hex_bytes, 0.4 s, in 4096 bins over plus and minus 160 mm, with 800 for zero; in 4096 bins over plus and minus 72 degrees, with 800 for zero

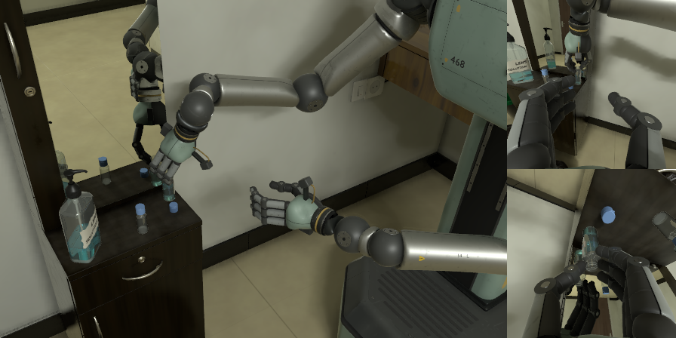R -195 806 1076, -37 91 20, -49 -1 -87, 15, tips 0 -16 145, 23 15 146, 0 16 147, -23 15 146. L 51 761 941, -75 8 66, 66 0 75, 50, tips 0 35 145, 23 -33 147, 0 -33 147, -23 -33 147. Camera 896, 2 59 80, 100 -3 0

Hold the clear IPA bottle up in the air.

800800800800800800FFF8008497D58007F07F38007E17F88007F07F38008008008008008009A2800800800800800800800800800800800800
